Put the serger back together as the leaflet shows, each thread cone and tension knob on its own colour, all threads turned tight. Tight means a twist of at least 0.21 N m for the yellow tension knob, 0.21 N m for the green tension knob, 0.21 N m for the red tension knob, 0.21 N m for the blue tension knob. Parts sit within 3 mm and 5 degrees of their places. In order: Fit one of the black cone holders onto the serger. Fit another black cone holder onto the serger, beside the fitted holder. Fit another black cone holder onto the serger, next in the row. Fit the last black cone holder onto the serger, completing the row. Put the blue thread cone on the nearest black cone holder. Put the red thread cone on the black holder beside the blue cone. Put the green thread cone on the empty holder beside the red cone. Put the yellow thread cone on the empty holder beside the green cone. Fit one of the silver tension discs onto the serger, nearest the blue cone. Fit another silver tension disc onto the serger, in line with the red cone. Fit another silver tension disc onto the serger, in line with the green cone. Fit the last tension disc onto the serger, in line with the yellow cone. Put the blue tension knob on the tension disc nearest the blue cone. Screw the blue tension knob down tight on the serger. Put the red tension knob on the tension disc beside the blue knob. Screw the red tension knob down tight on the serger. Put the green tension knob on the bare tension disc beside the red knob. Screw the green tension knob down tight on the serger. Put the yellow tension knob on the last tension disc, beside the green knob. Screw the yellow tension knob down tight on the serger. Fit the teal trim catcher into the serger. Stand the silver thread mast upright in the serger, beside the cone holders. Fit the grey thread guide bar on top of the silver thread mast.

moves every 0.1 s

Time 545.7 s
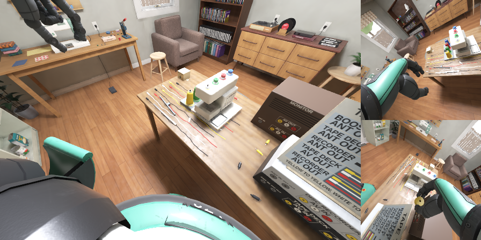C551 R616540314487599490438500579021t514527624i523563625m506565626r490543556l478542551e623526227 L429526334505599512466513407040t515481625i524426626m506426625r490460566l479460559e375535260 E520548

B501510508
B505506508
B513511515
B521520525
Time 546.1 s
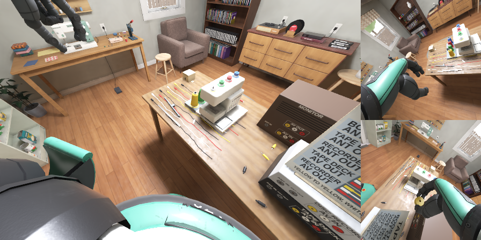C550 R616540314486599491438498579021t514527624i523563625m506565626r490543556l478542551e619526228 L429524334504599513466514407040t515481625i524426626m506426625r490460566l479460559e372535262 E520548

B529527534
Rt502517495 B534533542
B537536546
B537537546
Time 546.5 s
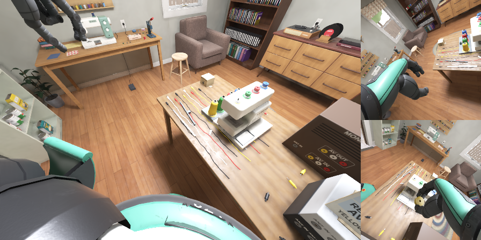C551 R616540314486599490438500579021t514527624i523563625m506565626r490543556l478542551e622526223 L429526334505599512466513407040t515481625i524426626m506426625r490460566l479460559e375535258 E520548

B535534544
B531530539
B525524531
B517516521
